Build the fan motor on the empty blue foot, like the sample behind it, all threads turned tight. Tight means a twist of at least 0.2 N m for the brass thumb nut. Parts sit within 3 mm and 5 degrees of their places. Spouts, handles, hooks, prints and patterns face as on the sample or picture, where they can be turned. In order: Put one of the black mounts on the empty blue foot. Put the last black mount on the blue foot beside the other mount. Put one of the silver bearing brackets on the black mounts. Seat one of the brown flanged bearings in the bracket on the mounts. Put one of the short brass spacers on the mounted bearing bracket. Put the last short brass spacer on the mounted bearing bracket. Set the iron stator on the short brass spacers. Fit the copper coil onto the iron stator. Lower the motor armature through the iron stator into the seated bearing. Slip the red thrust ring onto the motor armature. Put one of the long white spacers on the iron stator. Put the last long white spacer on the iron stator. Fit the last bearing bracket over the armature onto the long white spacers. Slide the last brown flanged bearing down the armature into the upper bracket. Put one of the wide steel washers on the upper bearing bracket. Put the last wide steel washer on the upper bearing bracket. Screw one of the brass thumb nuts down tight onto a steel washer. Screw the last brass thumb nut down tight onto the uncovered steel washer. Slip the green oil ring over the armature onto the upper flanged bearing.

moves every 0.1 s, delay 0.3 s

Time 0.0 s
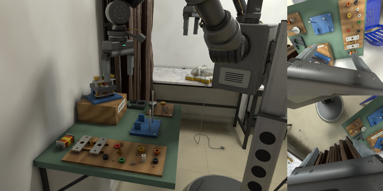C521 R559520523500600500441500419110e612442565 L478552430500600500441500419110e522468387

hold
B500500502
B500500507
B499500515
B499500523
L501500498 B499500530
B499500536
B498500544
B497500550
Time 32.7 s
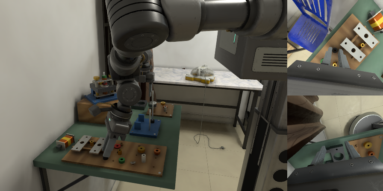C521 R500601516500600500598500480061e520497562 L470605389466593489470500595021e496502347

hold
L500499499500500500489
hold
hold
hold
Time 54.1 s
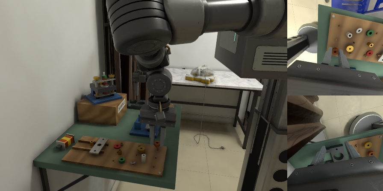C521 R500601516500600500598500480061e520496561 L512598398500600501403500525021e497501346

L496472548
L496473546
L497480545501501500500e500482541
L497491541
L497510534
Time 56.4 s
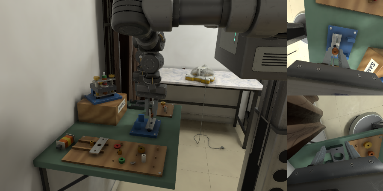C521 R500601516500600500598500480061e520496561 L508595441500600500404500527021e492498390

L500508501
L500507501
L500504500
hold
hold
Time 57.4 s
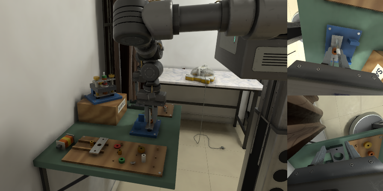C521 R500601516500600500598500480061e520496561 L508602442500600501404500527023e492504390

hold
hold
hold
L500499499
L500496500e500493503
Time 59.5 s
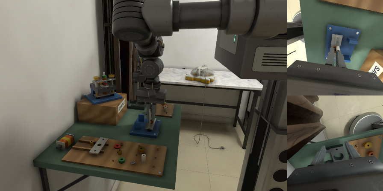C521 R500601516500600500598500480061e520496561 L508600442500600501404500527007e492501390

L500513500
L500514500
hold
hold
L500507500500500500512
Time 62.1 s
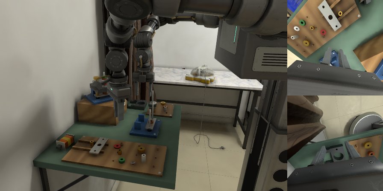C521 R500601516500600500598500480061e520496561 L476589421501600500455500589022e492487372

L472512482500521500500
L473512483500520500500e499514497
L475511485500518501500e499517496
L480511486500515501500e500518496
L485507490500511501500e500509500
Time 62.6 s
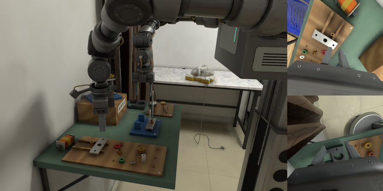C521 R500601516500600500598500480061e520496561 L464595413500600500486500599022e491490371

L492505494500507500500e500506501
L496501498500504500500
hold
hold
hold
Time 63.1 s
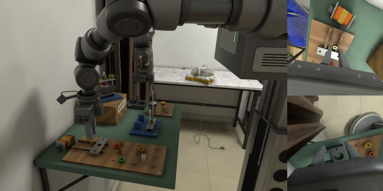C521 R500601516500600500598500480061e520496561 L454600407500600500509500600022e491496370

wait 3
L500507500
L500513499
L501516499
L500513500
L500509500e500511500
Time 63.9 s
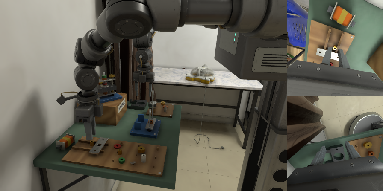C521 R500601516500600500598500480061e520496561 L454601407500600500510500599022e491497370

hold
hold
L500500500500500500484
hold
L500499500
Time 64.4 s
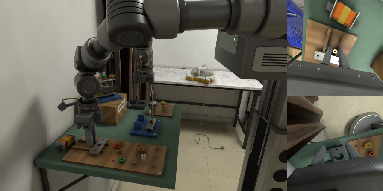C521 R500601516500600500598500480061e520496561 L454606407500600500510500599022e491502371

hold
hold
hold
L500493500
L501486501
L507474505
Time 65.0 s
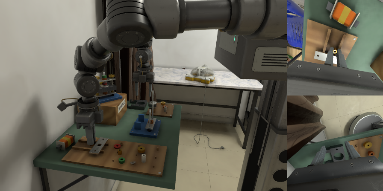C521 R500601516500600500598500480061e520496561 L454606407500600500510500599011e491502371

L516468512
L528468521499499500500
L538475529
L544479534500499500500
L545482535500499499500
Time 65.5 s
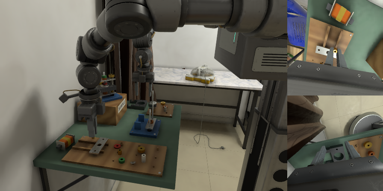C521 R500601516500600500598500480061e520496561 L457597409500600500510500599011e491496369

L545483535e500487518
L545483535500499499500
L545483535500499500500
L545483535500498500500
L545483536
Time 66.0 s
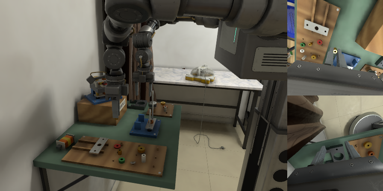C521 R500601516500600500598500480061e520496561 L477587425500600500508500600011e491489373

L545484535
L539485531500499499500
L533488525
L524491518
L516495511
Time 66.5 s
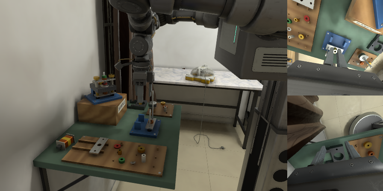C521 R500601516500600500598500480061e520496561 L499578442499600500506500600011e492484387

L507497505
hold
hold
hold
hold
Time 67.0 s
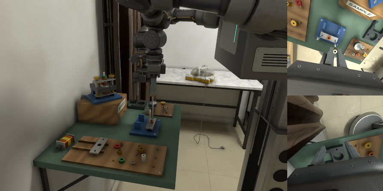C521 R500601516500600500598500480061e520496561 L510574450500600500505500600011e494482397

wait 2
L500507500
L500513500
L500516500e499509503
L499514500
L500511500
L501509500
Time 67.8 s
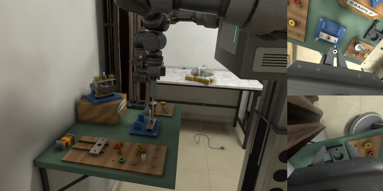C521 R500601516500600500598500480061e520496561 L510577450500600500505500600011e494484397

L500505500
L500502500
hold
hold
L500505500
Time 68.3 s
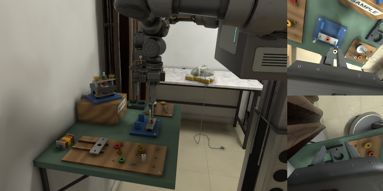C521 R500601516500600500598500480061e520496561 L510582451500600500505500600011e494487398

L500513500
L500525500
L500533500
L500535500
L500531500
L500522499
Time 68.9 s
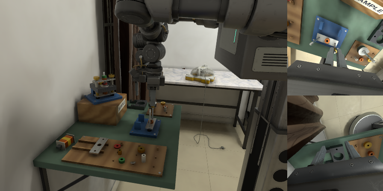C521 R500601516500600500598500480061e520496561 L510589450500600500505500600011e493491399

L500514500
L500506500
hold
hold
L500500500500500500510
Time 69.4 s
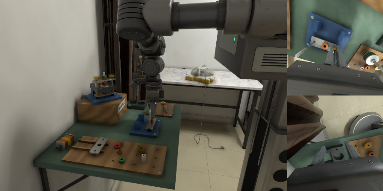C521 R500601516500600500598500480061e520496561 L510601451500600500505500600011e493502400

L500500500500500500508
hold
hold
hold
hold
L501494500
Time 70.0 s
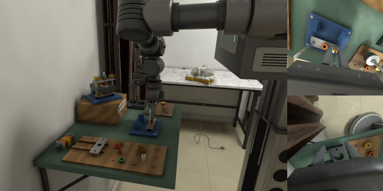C521 R500601516500600500598500480061e520496561 L510601450500600500505500600019e493502400

L501486500
L500472500
L500463499e499469495
L497460495e499465490
L494464488500500500503
L487474474
L480485461
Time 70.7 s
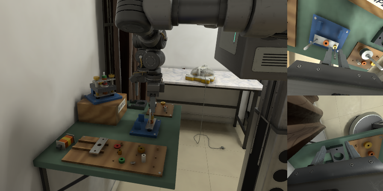C521 R500601516500600500598500480061e520496561 L510592451500600500505500600019e493495399

L475497452
L474506450
L475514451
L476519454e501510455
L477523455e503511459
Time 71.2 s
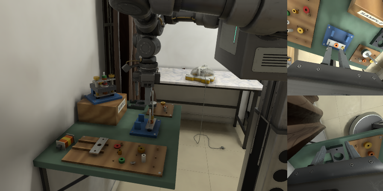C521 R500601516500600500598500480061e520496561 L503580437500600500505500600022e492485383

L477523456
L477525455
L476523456
L480521460
L484517467
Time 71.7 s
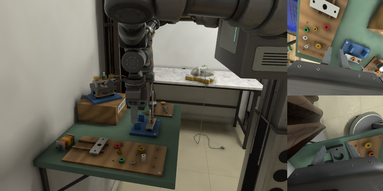C521 R500601516500600500598500480061e520496561 L491590414500600500505500600022e493491361

L488511478
L493507487
L496503494
hold
hold
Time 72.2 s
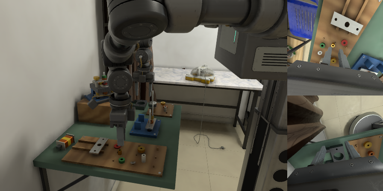C521 R500601516500600500598500480061e520496561 L482599396500600500505500600022e496497347

hold
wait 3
L500503500
L500508501
L501514501
L500516500
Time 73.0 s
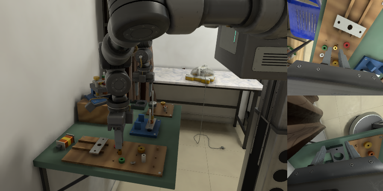C521 R500601516500600500598500480061e520496561 L481600395500600500505500600022e496497346

L500514500
L500509500
L501505500
hold
L500500500
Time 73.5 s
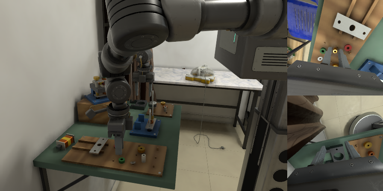C521 R500601516500600500598500480061e520496561 L480606395500600500505500600022e496501347

L500499500500500500485
hold
hold
L500500500
hold
hold
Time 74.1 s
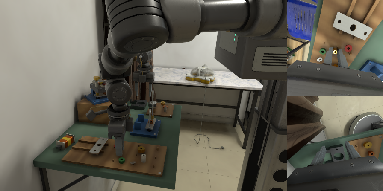C521 R500601516500600500598500480061e520496561 L481607395500600500505500600012e496502347

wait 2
L500493500
L501485501e499487500
L505473507
L511465516500499500500
L519463529500498500500
L526468538500498500500
L530473543500498500500
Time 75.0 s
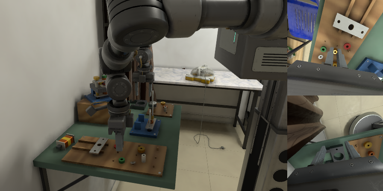C521 R500601516500600500598500480061e520496561 L481602396500600500505500600011e496498347

L530475545500497500500e493482541
L530475545500497499500
L530476543500497499500
L528478539
L523482533500498500500
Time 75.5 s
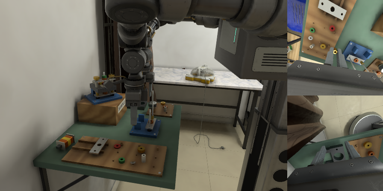C521 R500601516500600500598500480061e520496561 L493586413499600500502500600011e493489359

L516487524
L510492515
L505496507
hold
hold
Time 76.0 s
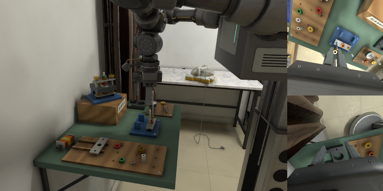C521 R500601516500600500598500480061e520496561 L505576431499600500498500600011e492482377

hold
hold
hold
hold
L500506499
L500512500
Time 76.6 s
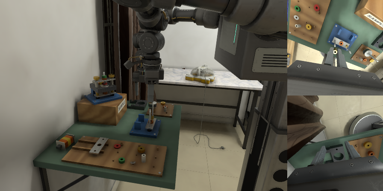C521 R500601516500600500598500480061e520496561 L506575433500600500498500600011e492481379

L500516500
L500514500
L500512499
L500509500
L500505500
hold
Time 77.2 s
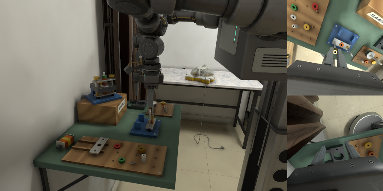C521 R500601516500600500598500480061e520496561 L506581433500600500498500600011e492485380

hold
L501506500
L501513500
L500525500
L499533500e499524506
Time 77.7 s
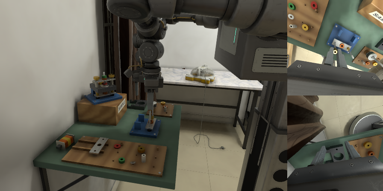C521 R500601516500600500598500480061e520496561 L506583433500600500498500600011e491488380

L500535500
L500531500500500500500
L501523500
L500514500
hold
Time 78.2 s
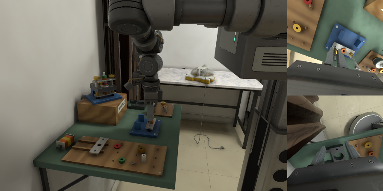C521 R500601516500600500598500480061e520496561 L506597433500600500498500600011e491497382

L500501500
hold
hold
L500500500500500500510
L500500500500500500508
hold
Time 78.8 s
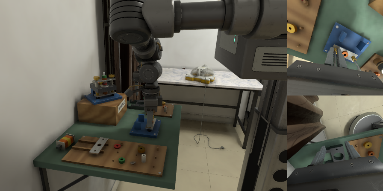C521 R500601516500600500598500480061e520496561 L506602433500600500498500600011e491502382

hold
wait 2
L500494500
L500485500
L500471499
L501462499
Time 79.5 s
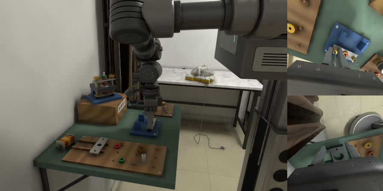C521 R500601516500600500598500480061e520496561 L506602433500600500498500600019e491502382

L499460499500499500500
L496466498500498500540
L487478495500494500540
L476490491499489500540e501489487
L466501486499484499540e500498482
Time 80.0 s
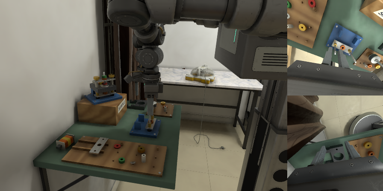C521 R500601516500600500598500480061e520496561 L506587433500600500497500600019e491492381

L459506483500481500531e500504480
L457509482500480500500e500507481
L457511483500480500500e500509485
L457510483500480500500e500509488
L457510483500480501500e500509491
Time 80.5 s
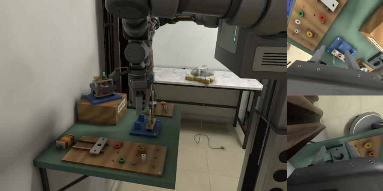C521 R500601516500600500598500480061e520496561 L492584427500600500474500597066e491488373

L457510482500480501500
L458510483500480501500
L457509483500480501500
R500500499 L457510483500481501500
R499500496 L457510483500480500500
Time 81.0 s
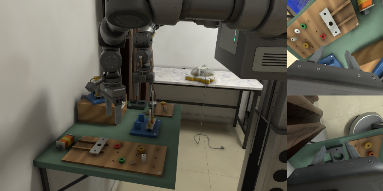C521 R500601516500600500598500480061e520496561 L471589418500600500443500582066e491492368

R498500491 L457510483500480500500
R496500481 L457510483500480501500
R495500473 L458510483500481501500
R495500470 L462509485500483501500
R495500473 L468508487499485500500
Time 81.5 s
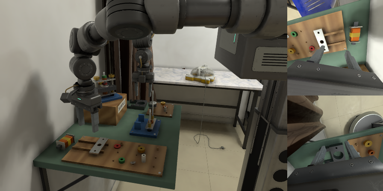C521 R499601514500600500598500480061e519496560 L451593411501600500421500561066e491499372

R496500481 L478506491499489500500e505519539
R498499488 L485502496499493501500e505515530
R500499495 L493500498e503508513
R500499497 Le502504507
L499500500
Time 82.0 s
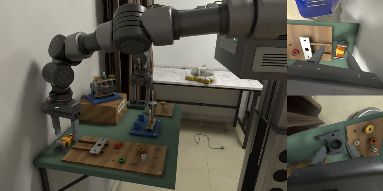C521 R497601502500600500598500480061e513498550 L435598404501600500407501537066e492509390

hold
hold
hold
hold
hold
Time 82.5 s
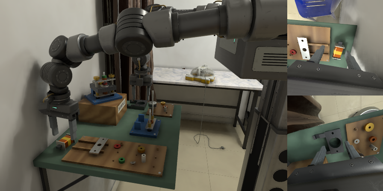C521 R497601500500600500598500480061e513498549 L432598403500600500406500535066e493511394

hold
R500505500
R501510501
R501517501
R501520500
R500518500
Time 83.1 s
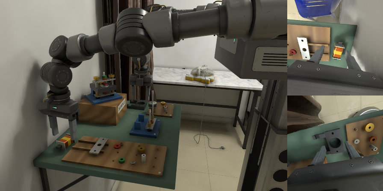C521 R497601500500600500598500480061e513498549 L432598403500600500406500535066e493511394

R500512500
R499505500
hold
hold
R501500500500500500481
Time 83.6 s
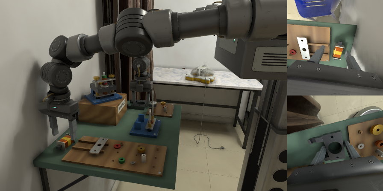C521 R497609501500600500598500480061e513504548 L432598403500600500406500535066e493511394

hold
hold
hold
hold
hold
hold
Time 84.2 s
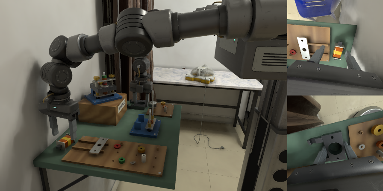C521 R497610501500600500598500480051e513505548 L432598403500600500406500535066e493511394

hold
R500493500
R500483500e499485500
R499466499
R500453498
R501442493
R503441486
R505449472e496463481
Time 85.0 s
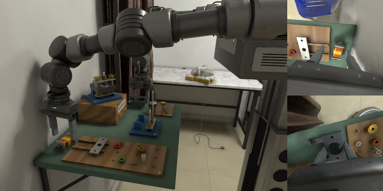C521 R497605501501600500598499480051e513500548 L432598404500600499406500535066e493511394

R508460458e491471468
R510473446e486481456
R511483441e485490449
R512493440e486497446
R512498441e489501444
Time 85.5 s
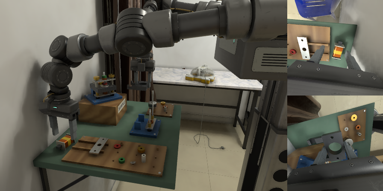C521 R499579489500600500598500480051e512483543 L432598404500600499406500535066e493511394

R512500441e491505444
R511500441e494505444
R511500447e498504448
R510500455e501502455
R507499468
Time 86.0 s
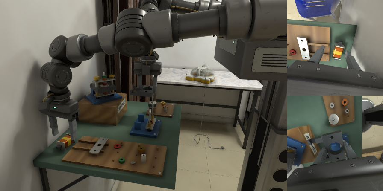C521 R504577462501600500598499480051e505481517 L432598404500600499406500535066e493511394

R504499480
R502499492
R501498498
hold
hold
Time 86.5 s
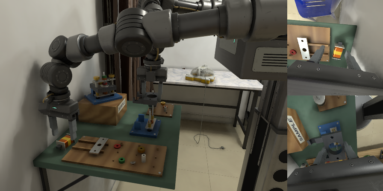C521 R508578442501600500598499480051e505483498 L432598403500600500406500535066e493511394

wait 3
R500503500
R500507500500500501500
R501510500
R500509500
R500508500
